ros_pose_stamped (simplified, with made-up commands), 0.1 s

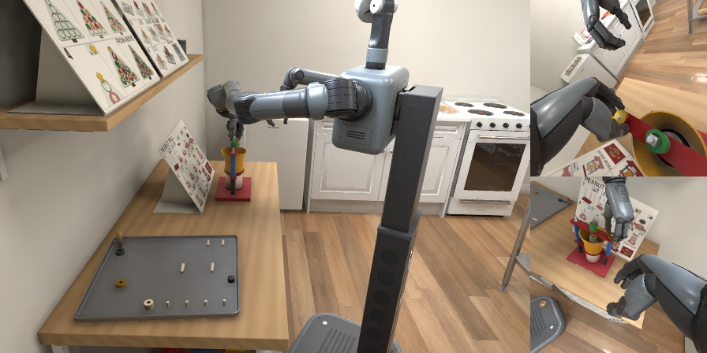R 514 -256 273, -32 13 -94, 83 51 -21, 40, tips 17 18 124, 26 75 125, 6 75 124, -15 75 121. L 634 -75 228, 0 1 -100, 2 100 1, 25, tips 16 -24 124, 25 -66 125, 6 -66 125, -14 -43 56. Base. Camera -257 1271 739, 44 -81 -40, -87 -49 3
right_pose: {position: {x: 0.5138, y: -0.2556, z: 0.2729}, orientation: {x: -0.494, y: -0.852, z: 0.024, w: 0.173}}
right_gripper: {position: 0.0400}
right_thumb: {thumb_x: 0.0165, thumb_y: 0.0185, thumb_z: 0.1238}
right_index: {index_x: 0.0261, index_y: 0.0750, index_z: 0.1245}
right_middle: {middle_x: 0.0056, middle_y: 0.0748, middle_z: 0.1245}
right_ring: {ring_x: -0.0151, ring_y: 0.0752, ring_z: 0.1212}
left_pose: {position: {x: 0.6343, y: -0.0749, z: 0.2279}, orientation: {x: 0.008, y: 1.000, z: 0.007, w: 0.000}}
left_gripper: {position: 0.0252}
left_thumb: {thumb_x: 0.0160, thumb_y: -0.0243, thumb_z: 0.1235}
left_index: {index_x: 0.0253, index_y: -0.0663, index_z: 0.1252}
left_middle: {middle_x: 0.0056, middle_y: -0.0655, middle_z: 0.1254}
left_ring: {ring_x: -0.0136, ring_y: -0.0428, ring_z: 0.0564}
base: {forward: 0.0000, left: 0.0000, turn_left: 0.000}

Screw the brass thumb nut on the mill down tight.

right_pose: {position: {x: 0.5138, y: -0.2557, z: 0.2728}, orientation: {x: -0.494, y: -0.852, z: 0.024, w: 0.173}}
right_gripper: {position: 0.0399}
right_thumb: {thumb_x: 0.0166, thumb_y: 0.0182, thumb_z: 0.1239}
right_index: {index_x: 0.0260, index_y: 0.0755, index_z: 0.1247}
right_middle: {middle_x: 0.0056, middle_y: 0.0745, middle_z: 0.1242}
right_ring: {ring_x: -0.0155, ring_y: 0.0755, ring_z: 0.1212}
left_pose: {position: {x: 0.6347, y: -0.0749, z: 0.2267}, orientation: {x: -0.177, y: 0.984, z: 0.003, w: -0.001}}
left_gripper: {position: 0.0293}
left_thumb: {thumb_x: 0.0163, thumb_y: -0.0219, thumb_z: 0.1236}
left_index: {index_x: 0.0252, index_y: -0.0673, index_z: 0.1252}
left_middle: {middle_x: 0.0056, middle_y: -0.0665, middle_z: 0.1253}
left_ring: {ring_x: -0.0134, ring_y: -0.0429, ring_z: 0.0564}
base: {forward: 0.0001, left: 0.0000, turn_left: 0.000}
